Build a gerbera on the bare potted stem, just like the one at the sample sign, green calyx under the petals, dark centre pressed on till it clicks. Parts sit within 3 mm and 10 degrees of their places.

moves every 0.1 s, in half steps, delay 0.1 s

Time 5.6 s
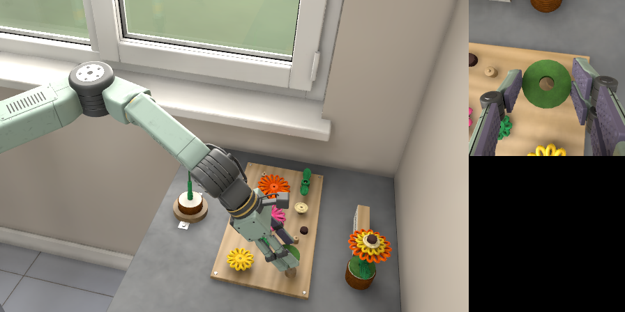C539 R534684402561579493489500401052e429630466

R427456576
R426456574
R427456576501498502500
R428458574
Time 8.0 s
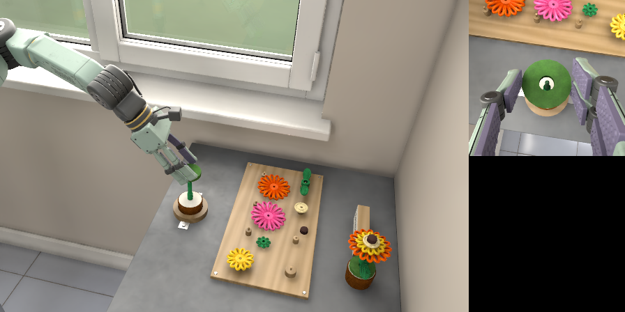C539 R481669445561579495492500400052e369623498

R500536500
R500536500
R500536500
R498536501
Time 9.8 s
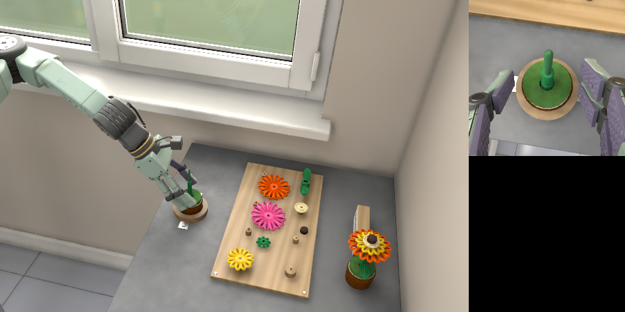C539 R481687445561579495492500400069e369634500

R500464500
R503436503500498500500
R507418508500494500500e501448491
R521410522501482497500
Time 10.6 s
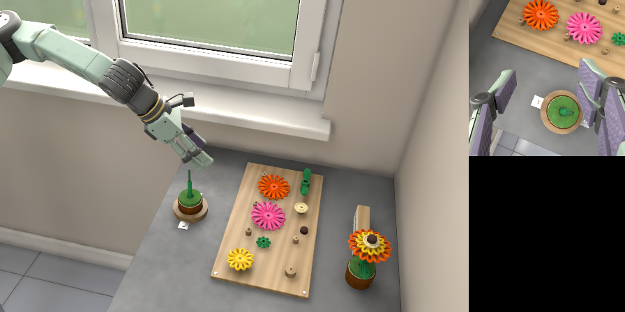C539 R489662454561578513519502402061e374618496

R571484581506432494500e585488470
R568490580506434494500e593512469
R570494579504434494500
R568494578504434494500
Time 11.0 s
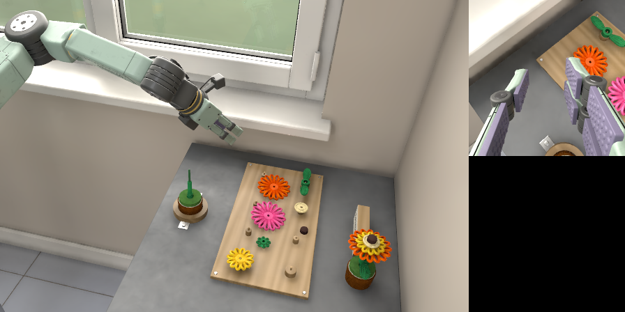C539 R504658471550575543563502422039e392614490

R568492580506432494500
R564492575506436494500
R561494570505440496500
R546496554505454496500
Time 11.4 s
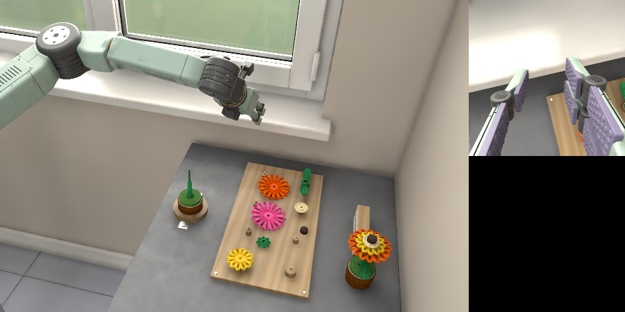C539 R518656487527573563591501460039e413615478

R531498534505470496500
R514498516
hold
R499502503502500499500
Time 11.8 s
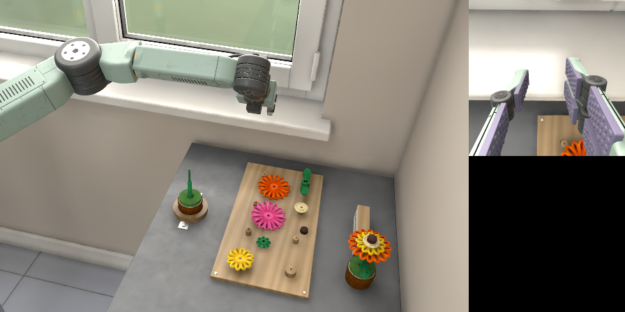C539 R524655493516571569597500478039e425618466

hold
hold
B505495500
B513487500
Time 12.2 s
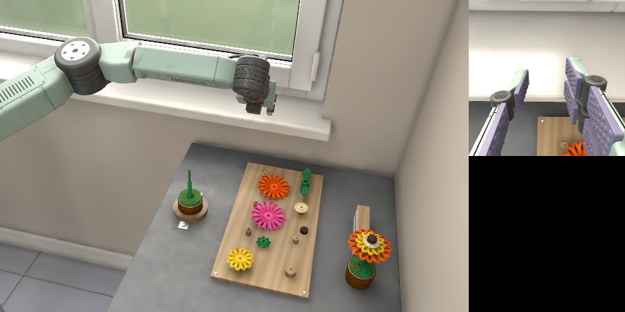C539 R524656493516571569597500478039e425618467

B522478500
B529471499
B534466499
R502502499 B537464499
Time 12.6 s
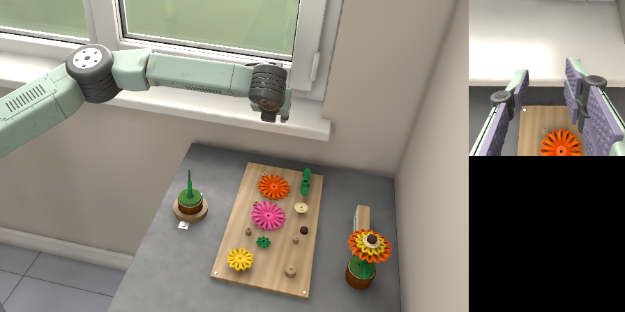C539 R534656484516571569597500477039e433618459

B537463500
B535465500
B530470499
B523477499
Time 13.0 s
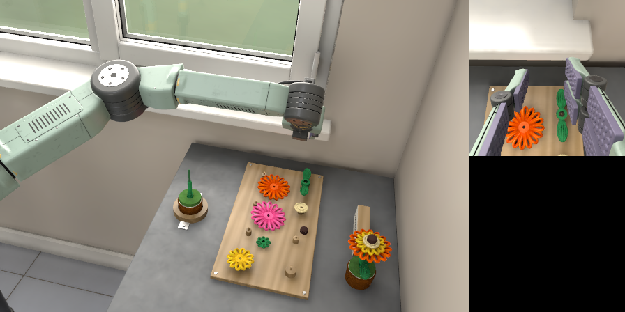C539 R550656469516571569597500477039e449618444

B514486500
hold
hold
R498502501 B500500500
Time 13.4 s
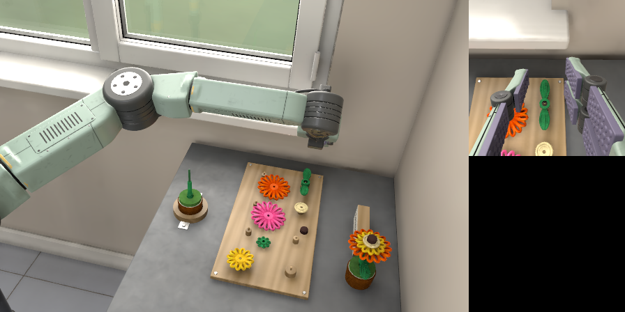C539 R555656463516571569597500477039e457618437

R500516500
R502538499
R499566504
R496586506
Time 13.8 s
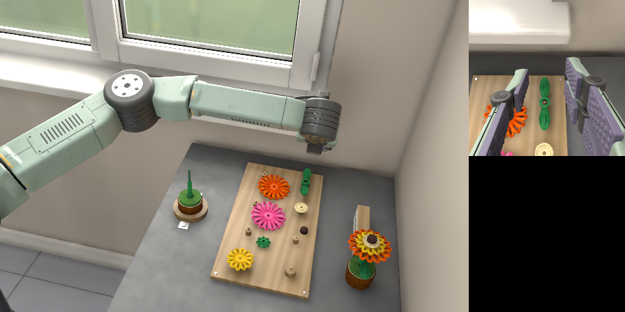C539 R555661463516571569597500477039e456620437

R495596504
R497592503
R499570503
R500546500
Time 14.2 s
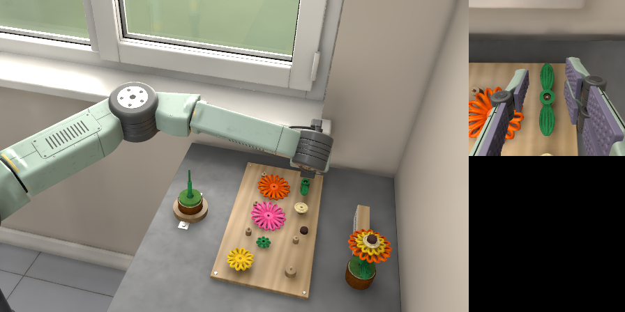C539 R554681464516571569597500477039e456629440

R500522500
hold
hold
hold
hold
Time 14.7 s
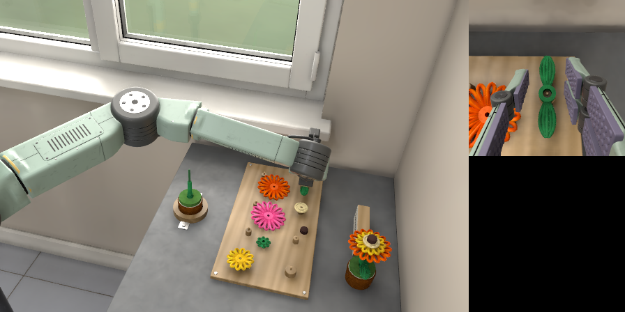C539 R555685464516571569597500477039e457632441

R500512500
R500524500
R499532498
R501530497
R500526500
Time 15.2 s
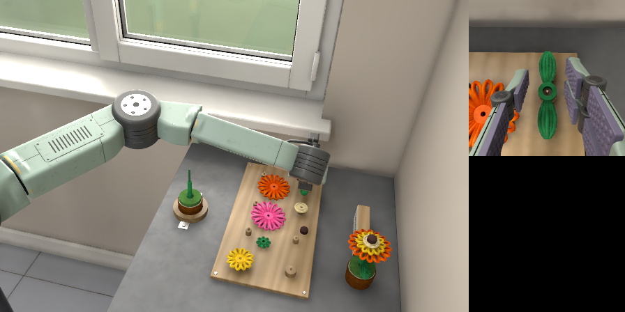C539 R555689465516571569597500477039e457634441

R500520500
R500512500
hold
hold
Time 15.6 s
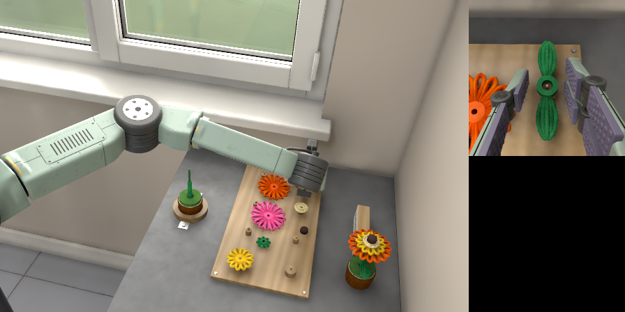C539 R555693464516571569597500477039e457636441

R500500500500500500477
hold
hold
hold
hold
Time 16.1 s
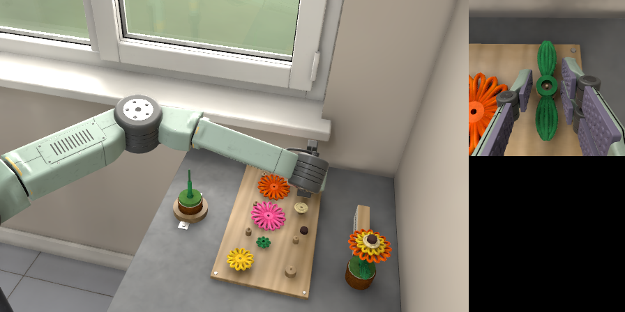C539 R555693464516571569597500477027e457636441

R498500501
hold
hold
R498500501500500500490
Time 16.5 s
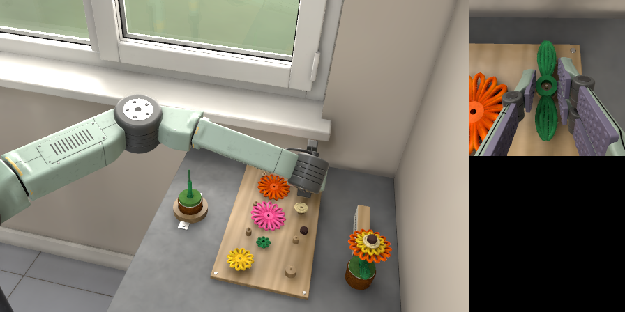C539 R555693464516571569597500477023e457636441

hold
hold
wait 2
R498486501
R493470498
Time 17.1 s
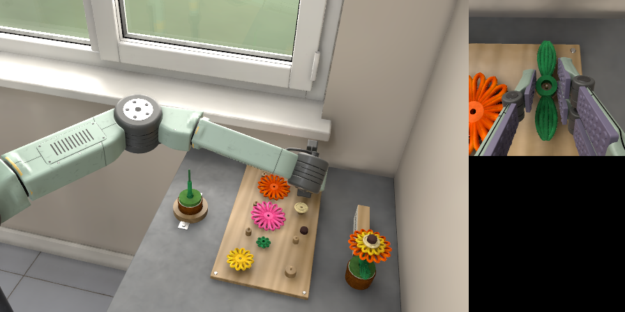C539 R555693464516571569597499477023e457636441

R470452493
R442434484
R408432479
R404460474
